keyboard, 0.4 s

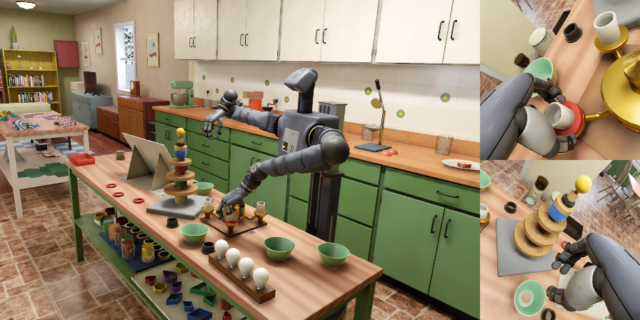R -117 342 1734, 0 100 0, -80 0 -60, 25, tips 15 27 125, 24 66 125, 6 67 125, -10 41 66, -22 39 59. L -15 588 1317, 2 100 2, 99 -2 11, 49, tips 15 -15 124, 24 -79 125, 6 -79 125, -10 -43 56, -22 -42 51. Base. Camera 663, 1 26 97, 100 -3 0

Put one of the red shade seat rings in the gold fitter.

R> x1 L> z14 thumb 0 14 0 index 0 -9 0 middle 0 -9 0 ring 0 2 4 little -1 0 2
